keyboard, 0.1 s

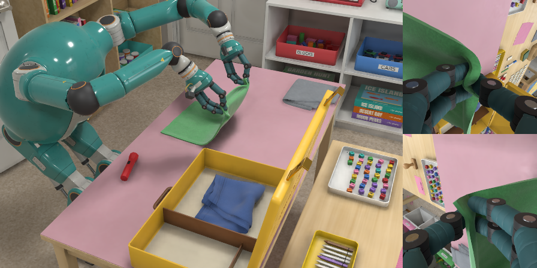R 54 797 1278, 64 76 -11, -70 64 31, 0, tips 0 -5 146, 12 6 147, -12 7 147. L 137 803 1462, 38 72 -58, 71 -63 -32, 0, tips 0 7 146, 12 -4 147, -12 -3 146. Base. Camera 978, -1 58 82, 100 1 0

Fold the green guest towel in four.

R> d7 f6 s3 L> d7 f6 s3
